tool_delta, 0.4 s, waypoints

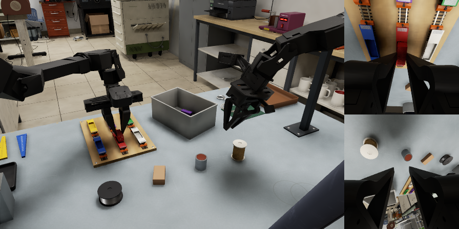R 134 303 502, -43 90 7, -67 -26 -69, 26. L -148 380 587, 8 98 -17, 90 0 43, 14. Camera 428, 0 49 87, 100 0 0

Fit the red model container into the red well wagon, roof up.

R499501500500500500500 L500500502500501500498
